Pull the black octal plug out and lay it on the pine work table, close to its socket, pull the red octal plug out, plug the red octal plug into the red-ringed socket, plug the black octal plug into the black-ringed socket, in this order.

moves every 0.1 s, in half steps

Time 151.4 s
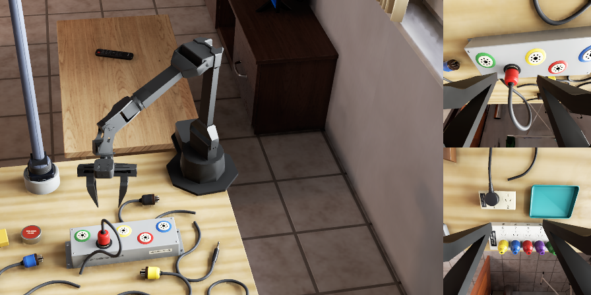C540 R302813507500600501596500529066 L441830579505588453600497505051

L473528409
L485522434
hold
hold
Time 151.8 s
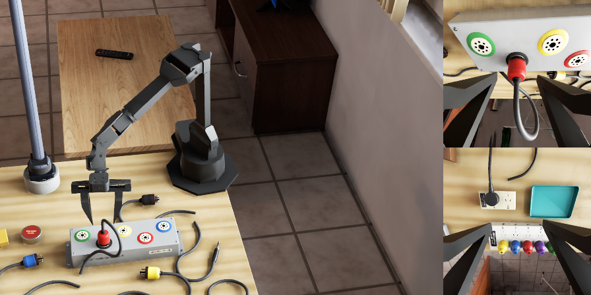C540 R302813507500600501596500529066 L439834571506585448600497507051

hold
L495506472497498505496
L496522459497496505494
L501538454
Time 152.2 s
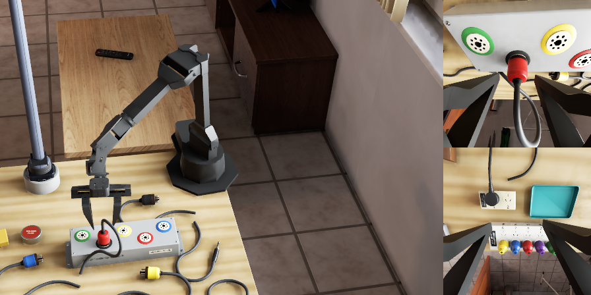C540 R302813507500600501596500529066 L439837568506585448600498508045

L502542460498498503497
L502534469
L501524478499500502500
L500514484
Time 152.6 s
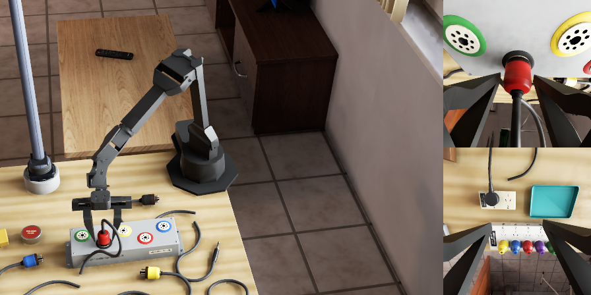C540 R302813507500600501596500529066 L440843564506585448600498509042

L500506488
hold
hold
L497494494
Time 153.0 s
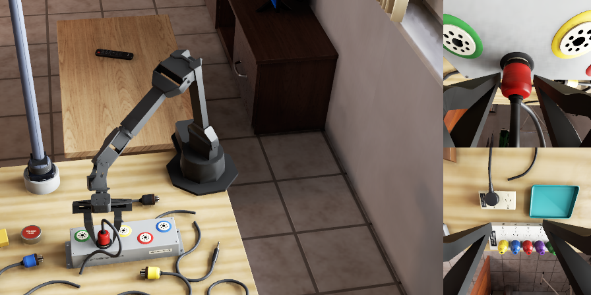C540 R302813507500600501596500529066 L440845563506585448600498509042

L497494494496500502460
L497494494496500502460
L497494494499500502464
hold
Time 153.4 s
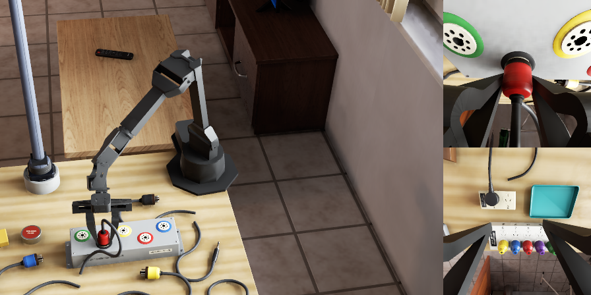C540 R302813507500600501596500529066 L440844563506585448600499509030

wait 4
L491470492494502503500
L482446487488504505500
L474422485483506509500
L466402483478508510500
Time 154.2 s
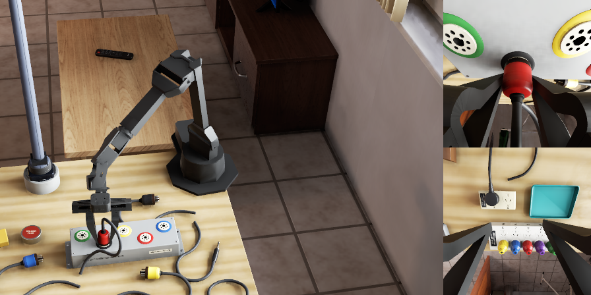C540 R302813507500600501596500529066 L440844563507585448600498509030

L465398480
L468400480
L483406477480504519500
L499412474479500525500
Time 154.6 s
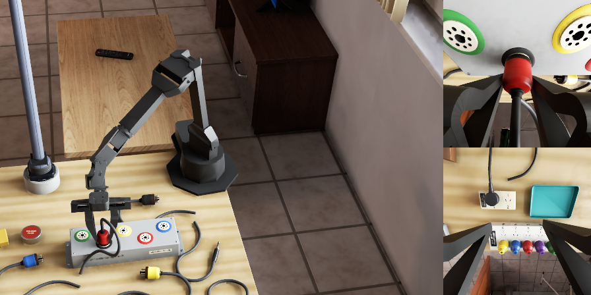C540 R302813507500600501596500529066 L440843563507585448600497509030

L502412471481498526500
L499414477481500521500
L482416487481504512500
L465414494483508506500
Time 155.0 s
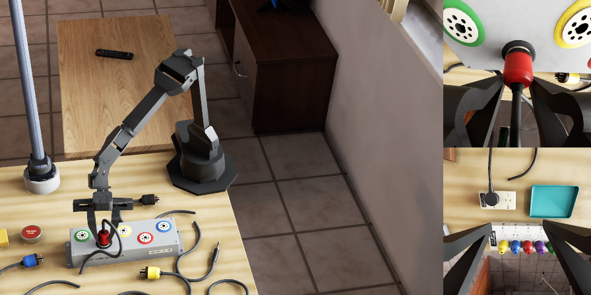C540 R302813507500600501596500529066 L440842562504584446600501509027

L462412494
L465414492
L482422487482504515500
L496428482484500521500
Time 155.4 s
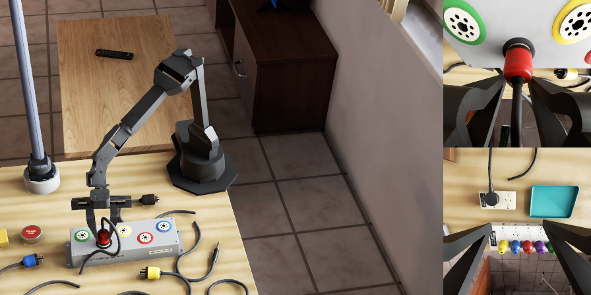C540 R302813507500600501596500529066 L440840562506584446600498509026

L501430482
hold
L490426485485500514500
L482424487485502510500
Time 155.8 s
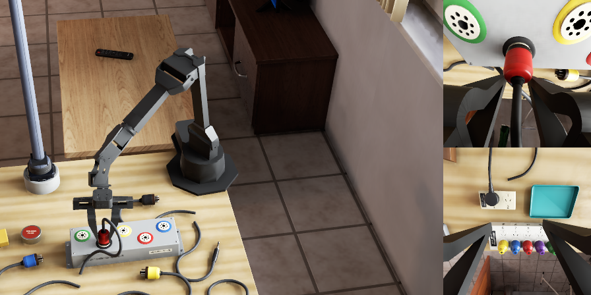C540 R302813507500600501596500529066 L440840561504584446600501509026

L481424489
hold
hold
L485440489487502511500
L489452491490500510515
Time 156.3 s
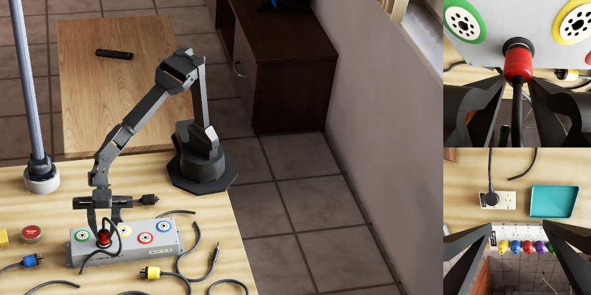C540 R302813507500600501596500529066 L440840562504584446600501509026

L491454492492500509500
hold
L492464493493500508500
L494470494494500506500
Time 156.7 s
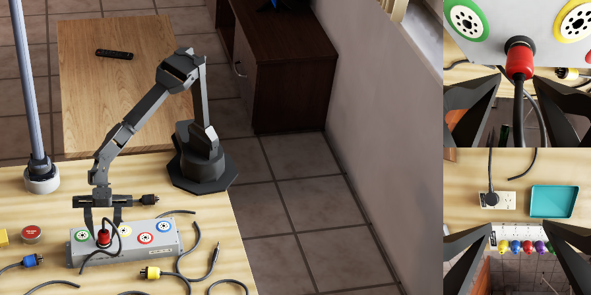C540 R302813507500600501596500529066 L440839562504584446600502509041

L498500508497500498500
L502532522500500491500
L501540526
L499538522503502490500
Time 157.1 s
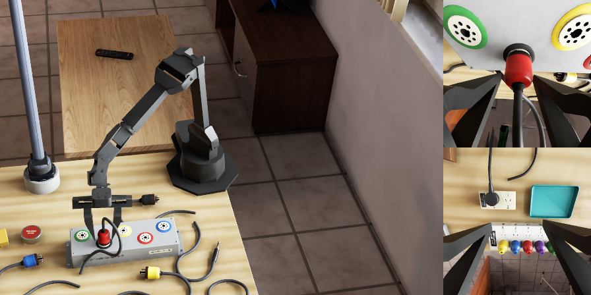C540 R302813507500600501596500529066 L440842564506584446600499510041

hold
hold
hold
L502500501500500500460
